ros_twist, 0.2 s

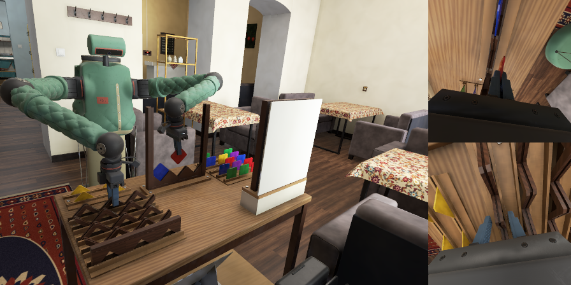R 1001 -138 46, 0 0 -100, 99 15 0, 36. L 857 172 142, -3 13 -99, -99 -15 1, 2. Base. Camera 1873 -272 554, -81 50 -31, 50 86 8

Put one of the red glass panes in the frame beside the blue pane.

right_twist: {linear: {x: 0.000, y: -0.002, z: 0.000}, angular: {x: 0.00, y: 0.00, z: 0.00}}
right_gripper: {position: 0.036}
left_twist: {linear: {x: 0.096, y: -0.058, z: -0.068}, angular: {x: 0.20, y: 0.02, z: 0.01}}
left_gripper: {position: 0.000}
cmd_vel: {linear: {x: 0.000, y: 0.000}, angular: {z: 0.00}}
